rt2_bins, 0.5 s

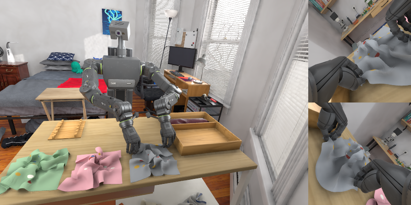R 697 23 22, 1 0 -100, 92 40 1, 0, tips 14 34 104, 18 44 105, 5 47 105, -11 40 102, -23 41 92. L 679 178 23, 1 1 -100, -99 -12 -1, 0, tips 13 -35 103, 18 -46 105, 3 -47 105, -11 -40 102, -23 -42 92. Base. Camera 1273 -71 499, -89 26 -37, 25 96 8

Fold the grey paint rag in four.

0 118 121 151 130 121 113 255 128 128 128 128 128 128 128 128 128 128 128 128 128 128 128 124 128 151 127 121 121 253 128 128 128 128 128 128 128 128 128 128 128 128 128 128 128 128 128 128
